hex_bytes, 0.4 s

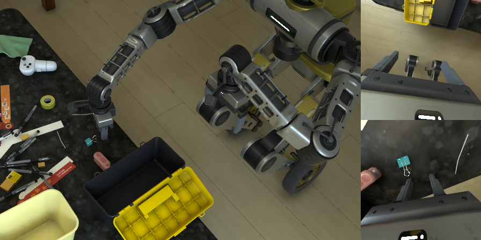R -143 1422 1040, 0 100 0, -39 0 92, 44. L 206 1124 896, 0 100 0, -62 0 78, 110. Camera 1435, 6 79 61, 100 -8 0

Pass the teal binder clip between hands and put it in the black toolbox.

8FA72671482299D7689A9800801800800800800000
